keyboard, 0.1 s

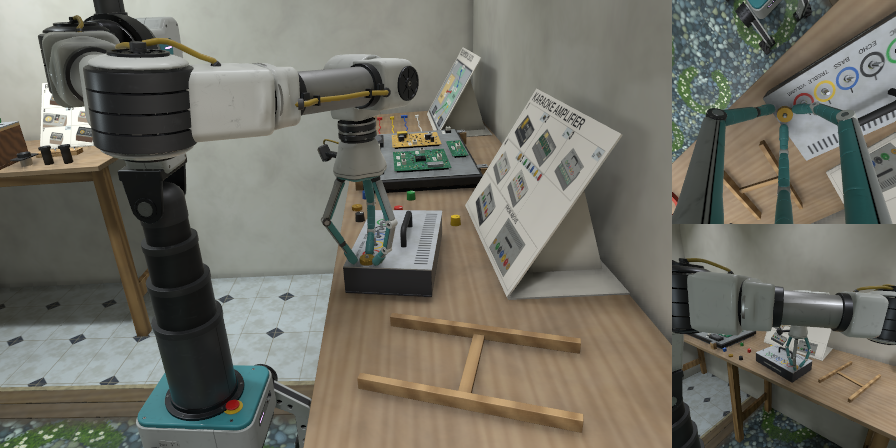R 16 399 809, 0 100 0, 97 0 25, 30, tips 0 -22 199, 18 11 199, -19 11 200. Base. Camera 471, -3 38 92, 100 9 0

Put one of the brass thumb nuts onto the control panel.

-
